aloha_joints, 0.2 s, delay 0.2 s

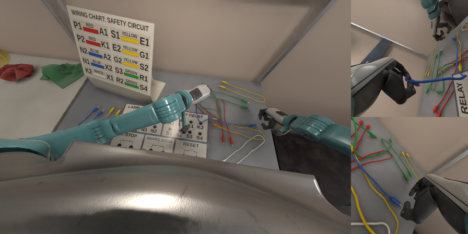R joints 34 77 -68 104 36 -26 47, 412 -399 862, 0 1 -100, 99 15 1, 10, tips 17 29 107, 17 65 108, 6 44 74. L joints 31 17 -63 123 -7 -65 17, 418 -50 1013, 56 -9 -82, -50 76 -42, 0, tips 18 -40 106, 19 -58 108, 6 -44 64. Torso joints 390. Base. Camera 104 9 1425, 44 6 -90, 14 -99 0
[0.543, 0.298, -1.094, 2.150, -0.114, -1.128, 0.289, 0.00, 0.018, -0.040, 0.106, 0.019, -0.058, 0.108, 0.006, -0.044, 0.064, 0.589, 1.348, -1.188, 1.820, 0.621, -0.449, 0.826, 0.10, 0.017, 0.029, 0.107, 0.017, 0.065, 0.108, 0.006, 0.044, 0.074, 0.390, 0.000, 0.000, 0.000]

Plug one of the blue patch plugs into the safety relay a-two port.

[0.545, 0.298, -1.094, 2.153, -0.109, -1.136, 0.287, 0.01, 0.018, -0.044, 0.104, 0.020, -0.053, 0.106, 0.006, -0.045, 0.064, 0.577, 1.339, -1.184, 1.811, 0.592, -0.454, 0.841, 0.10, 0.017, 0.029, 0.106, 0.017, 0.064, 0.108, 0.006, 0.044, 0.074, 0.390, 0.000, 0.000, 0.000]
